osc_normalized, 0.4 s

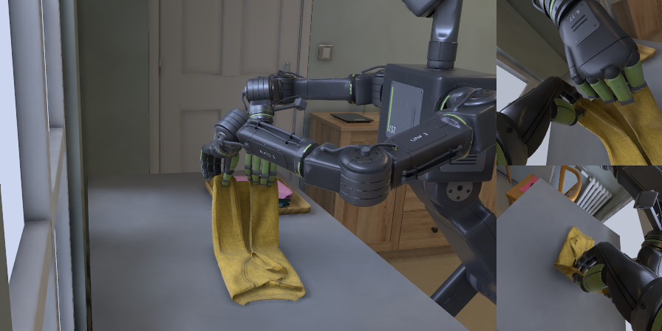R 419 -38 947, -1 -9 -100, 8 99 -9, 4, tips 16 39 123, 21 58 125, 4 58 124, -13 55 121, -28 57 110. L 523 -38 948, 1 -27 -96, -7 96 -27, 2, tips 16 -41 123, 22 -57 125, 4 -57 125, -13 -52 122, -28 -54 109. Base. Camera 705 1187 1331, -18 -95 -27, -98 18 4

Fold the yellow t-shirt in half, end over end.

[-0.006, 0.058, 0.024, -0.012, 0.003, 0.000, 1.00, 0.000, 0.000, 0.000, 0.000, 0.000, 0.000, 0.000, 0.000, 0.000, 0.000, 0.000, 0.000, 0.000, 0.000, 0.000, -0.006, 0.057, 0.018, -0.026, 0.005, 0.000, 1.00, 0.000, 0.000, 0.000, 0.000, 0.000, 0.000, 0.000, 0.000, 0.000, 0.000, 0.000, 0.000, 0.000, 0.000, 0.000, 0.000, 0.000, 0.000]
